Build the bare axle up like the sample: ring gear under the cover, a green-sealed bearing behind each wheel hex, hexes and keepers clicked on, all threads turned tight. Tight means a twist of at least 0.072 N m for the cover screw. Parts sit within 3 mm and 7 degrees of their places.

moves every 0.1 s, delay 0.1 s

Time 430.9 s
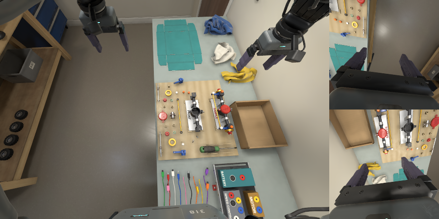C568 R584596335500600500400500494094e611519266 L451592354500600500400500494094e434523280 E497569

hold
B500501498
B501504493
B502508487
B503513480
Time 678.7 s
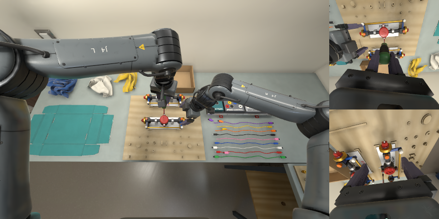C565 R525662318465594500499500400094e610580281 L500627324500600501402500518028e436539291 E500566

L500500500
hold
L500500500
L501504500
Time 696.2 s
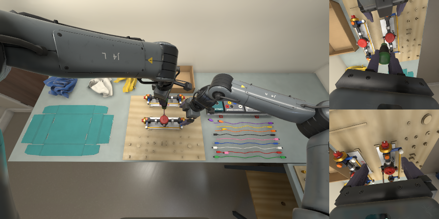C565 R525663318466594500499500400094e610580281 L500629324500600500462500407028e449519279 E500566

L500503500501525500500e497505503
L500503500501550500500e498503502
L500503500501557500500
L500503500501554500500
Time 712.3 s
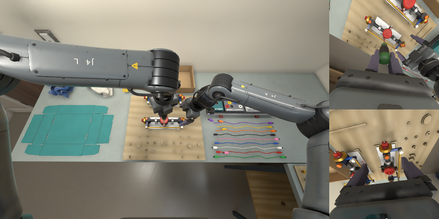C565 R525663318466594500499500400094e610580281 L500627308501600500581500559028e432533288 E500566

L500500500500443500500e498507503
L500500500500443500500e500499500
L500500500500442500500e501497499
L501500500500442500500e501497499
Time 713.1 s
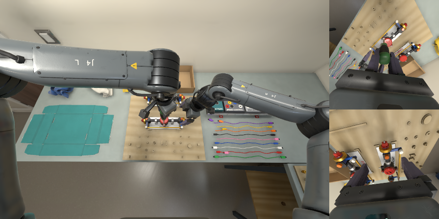C565 R525662318466594500500500400094e610580281 L500627308501600501426500568028e431535289 E500566

L500500500499467500500
L500500500500489500500
hold
hold
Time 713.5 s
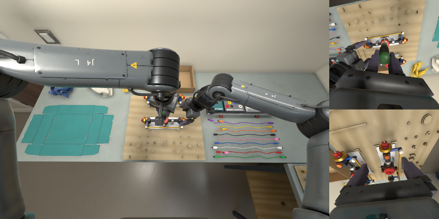C565 R525662318466594500499500400094e610580281 L500627308501600501406500533028e432535289 E500566

L499505500
L499509500500504500500
L500507500500525500500
L500505500500547500500e504491496
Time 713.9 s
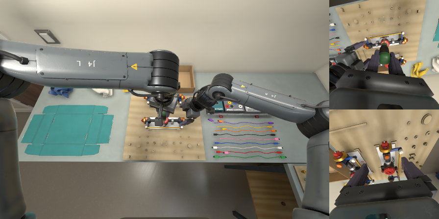C565 R525662318466594500499500400094e610580281 L500628308501600500408500540028e432535289 E500566

L500504500501557500500e505487494
L500504499501559500500e505487494
L500504499501559500500e506489495
L500504499501559500500e507488494
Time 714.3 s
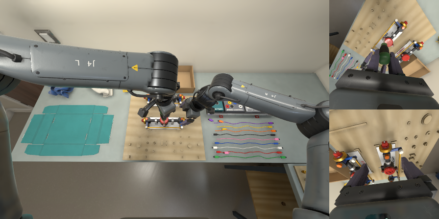C565 R525662318465594500499500400094e610580281 L500628308501600500470501595028e434529286 E500566

L499504499501559500500e508487493
L499504499501559500500e509488493
L500504500501559501500e511488493
L500504500501559501500e512488492
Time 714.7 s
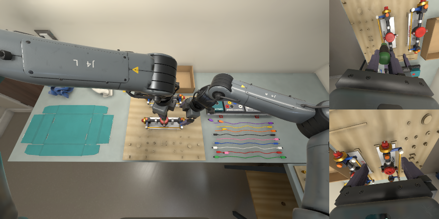C565 R525663318465594500499500400094e610580281 L500628308501600499556500583028e437523283 E500566

L499504500501559500500e512487491
L499504499502559500500e512487491
L500504499502559500500e513488491
L500504500501559500500e514488490
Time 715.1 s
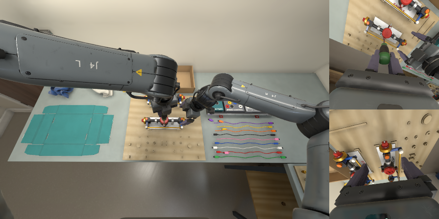C565 R525662318465594500499500400094e610580281 L500628308501600499600500508028e442517278 E500566

L499504500501559500500e514489490
L500504499501559500500e515489490
L500504499501559500500e512493492
L499504499501559500500e508497496
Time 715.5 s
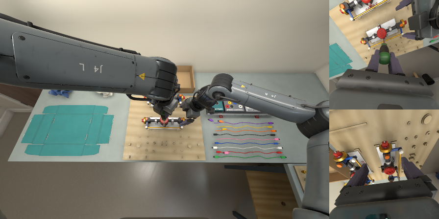C565 R525663318465594500500500400094e610580281 L500629308500600499576499435028e446513275 E500566

L499504500501559500500e504500499
L499504500501559501500e503501500
L500504500501559501500e503501500
L499504500501559500500e503500500
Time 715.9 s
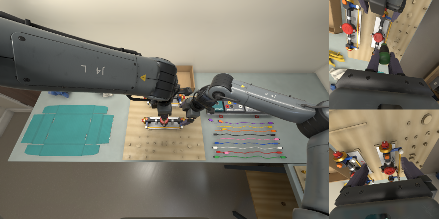C565 R525662318466594500500500400094e610580281 L500628308500600499497499400028e447512273 E500566

L499504500501559500500e504498499
L500504500502559500500e503500500
L500504500502559500500e505499498
L500504501501555500500e509496494
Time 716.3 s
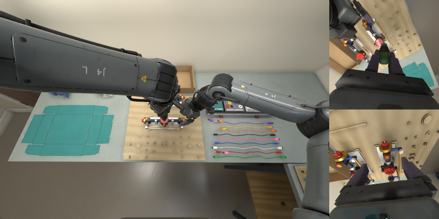C565 R525663318465594500499500400094e610580281 L500629308500600500414500449028e449511272 E500566

L500504501501534500500e508496495
L500504500501512500500
hold
hold
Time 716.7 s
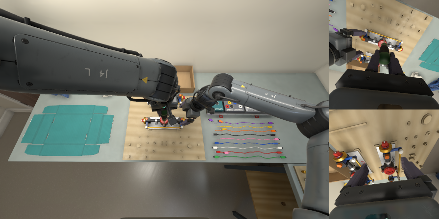C565 R525663318466594500500500400094e610580281 L500629308500600500401500488028e451510271 E500566

L500499500501496500500
L500494500501489500500
L500493501501471500500e488504506
L500497500500452500500e481513515
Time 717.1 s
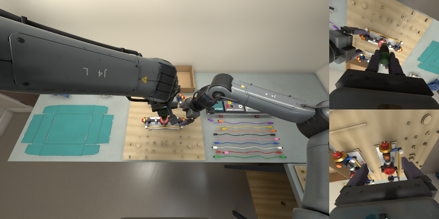C565 R525663318466594500500500400094e610580281 L500627308500600501403500474028e448510272 E500566

L500500500499444500500
L500500500500443500500
L501500500500443500500
L500500500500442500500
